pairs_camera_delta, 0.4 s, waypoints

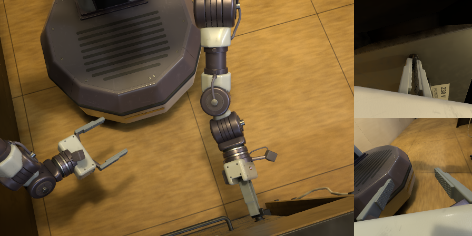R -187 54 1013, 74 -45 50, 60 78 -18, 104. L 191 236 846, 28 93 -24, -44 -9 -89, 8. Camera 1276, 0 -25 -97

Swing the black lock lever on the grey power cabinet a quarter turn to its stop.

R: position x=+0 y=+0 z=+0 rotation rx=-0.1 ry=+0.1 rz=+0.0 | L: position x=+1 y=-1 z=+1 rotation rx=-7.3 ry=-23.2 rz=+5.9 grip=-8
